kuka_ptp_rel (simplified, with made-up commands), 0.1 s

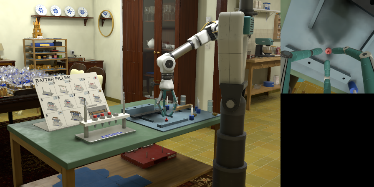R joints 94 65 -123 106 -98 61 -23, 416 -315 51, 0 0 -100, -43 -90 0, 28, tips 0 -20 200, 17 10 200, -18 10 200. Torso joints 460. Base. Camera -200 1322 507, 42 -89 -19, -90 -43 0

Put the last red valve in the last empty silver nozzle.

PTP_REL {A1 -0.27, A2 -0.10, A3 -0.07, A4 -0.18, A5 -0.13, A6 -0.30, A7 0.01}
GRIP(28.0)
